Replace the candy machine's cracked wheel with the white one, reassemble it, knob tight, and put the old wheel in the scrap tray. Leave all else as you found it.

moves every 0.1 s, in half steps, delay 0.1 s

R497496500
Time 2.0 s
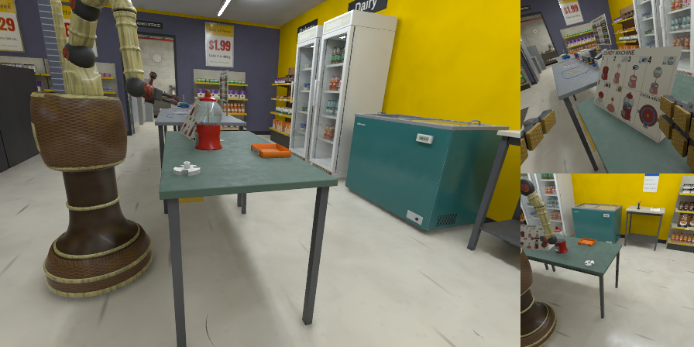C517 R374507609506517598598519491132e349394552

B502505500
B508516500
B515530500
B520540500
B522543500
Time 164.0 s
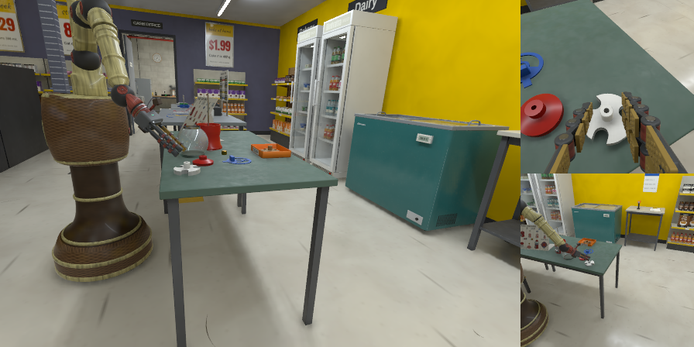C517 R425549497575565489486500401041e328423555

R516530500
R517536502
R514534502
R508524499
R503514500
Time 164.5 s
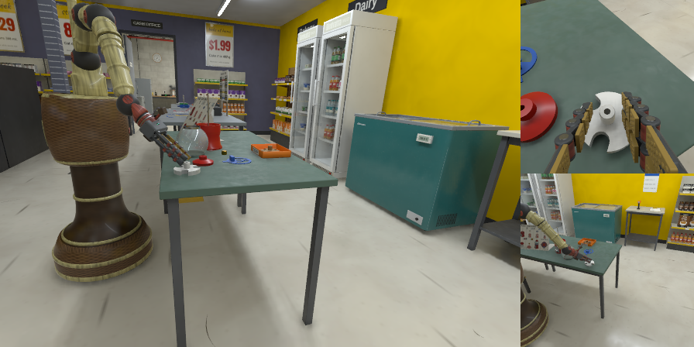C517 R429558496575566490487500401041e332431553

R499504502
hold
hold
R499494502500500500471
R499496502
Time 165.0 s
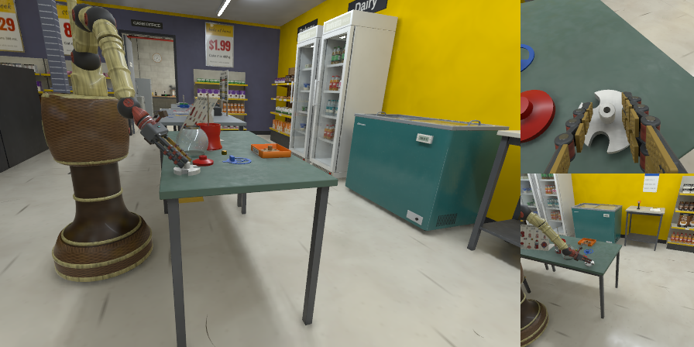C517 R430559496575565490486500401041e333433553

hold
hold
hold
hold
hold
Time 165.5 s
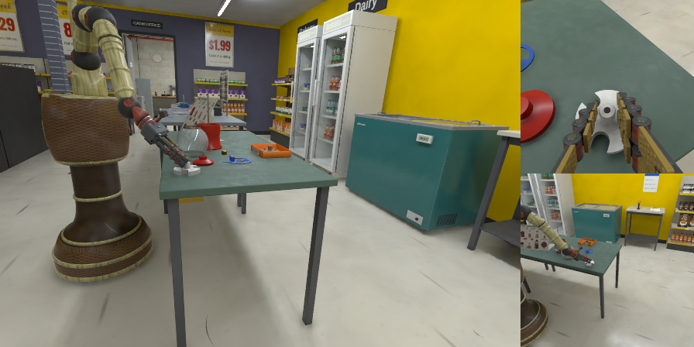C517 R430560496575566490487500401024e333433553

hold
hold
hold
hold
hold
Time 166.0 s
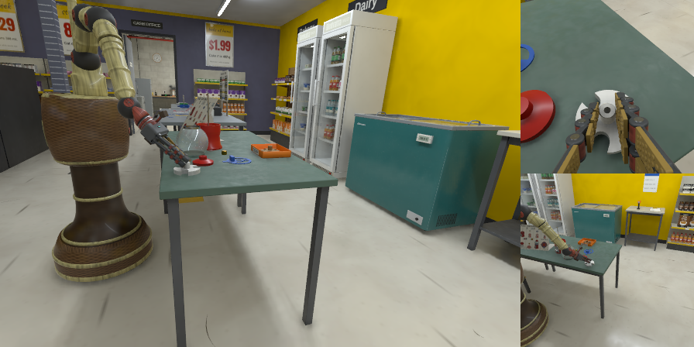C517 R430560496575566490487500401023e333433553

hold
hold
R500496500
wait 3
R496466505
R498434511
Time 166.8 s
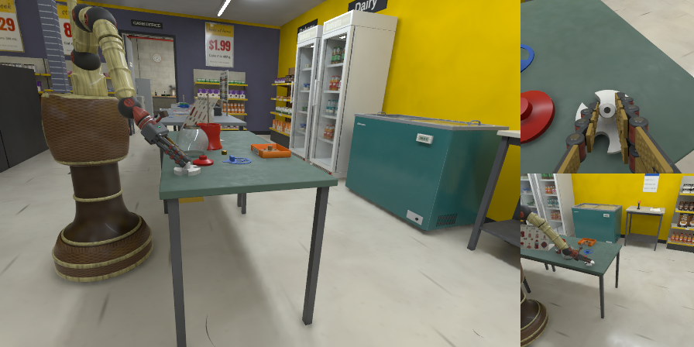C517 R430559496575566490487500401023e333433553

R498412533500496500500
R495410560
R496416577501494498500
R498424587503492500500
R499430589502492501500
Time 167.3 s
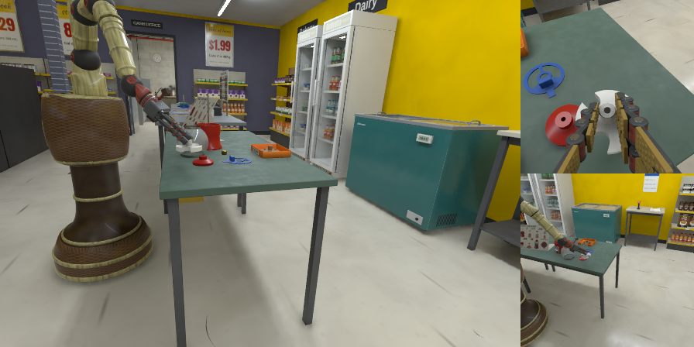C517 R429538510575565492489500401023e329415562

R497430588500492500500
R497428588501490498500
R496428590503490500500
R496428590502490501500
R499428589500490500500
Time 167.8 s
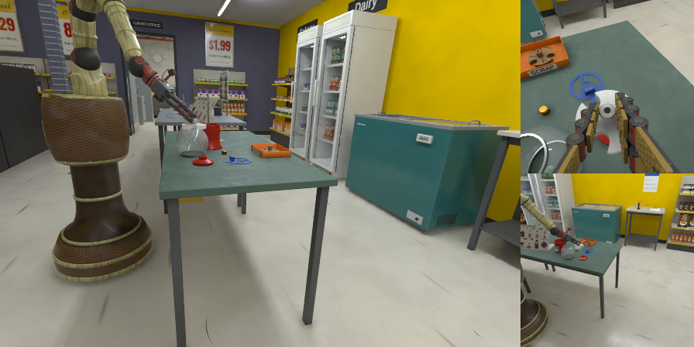C517 R429519534575566497496500400023e323397578

R499428589501490498500
R496428590501488498500
R496428590502488501500
R497430591502488501500
R499432592501488498500
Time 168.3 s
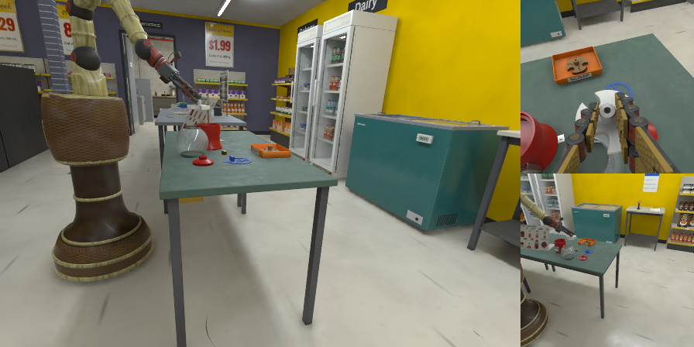C517 R429501558575566504505499400023e315382592

R497434594501488498500
R495438597502488501500
R496440598502486501500
R498444599501486498500
R498450602501484498500
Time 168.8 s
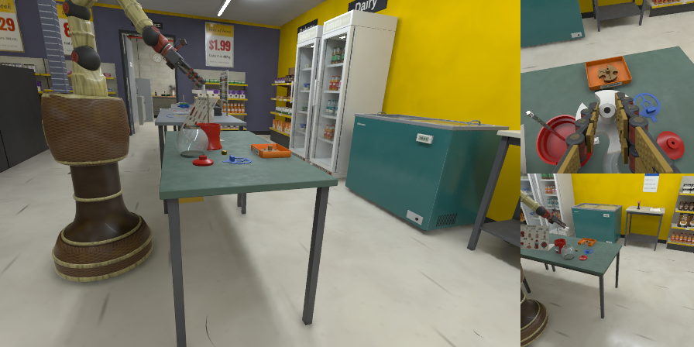C517 R428485584575566511516500401023e305371605

R497456606501482498500
R495464605502482501500
R496478592502486501500
R496496574501488498500
R496520547501492498500
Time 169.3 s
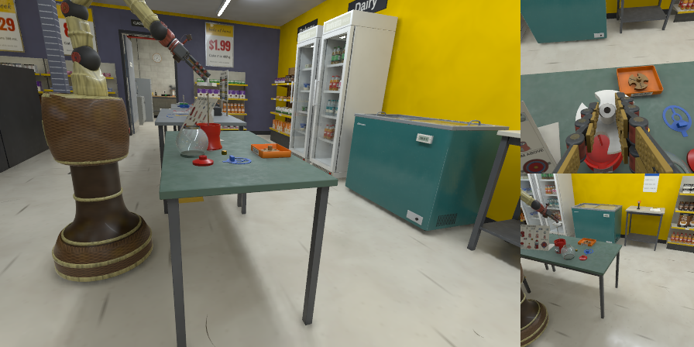C517 R428477610572566521529500404023e299365613

R496534523
R496526507500498500500
hold
R497496500
hold
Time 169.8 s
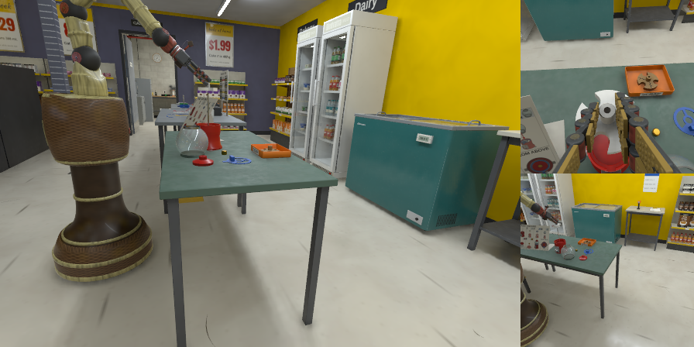C517 R428483615572566524531500405023e301369614

hold
R499506502
R497516500
R497520500
R497514500501500498500
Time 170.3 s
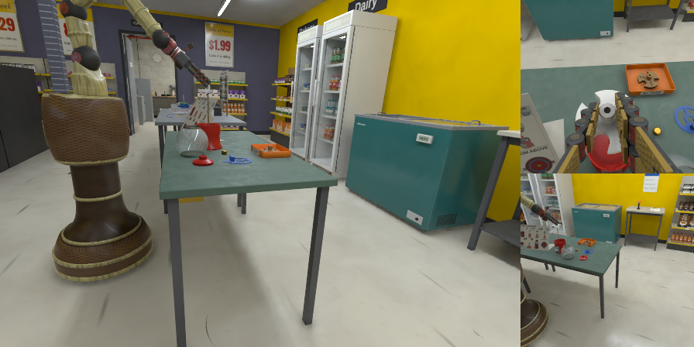C517 R428485615572566524532500405023e302370614

R496508502
hold
hold
hold
R497526500
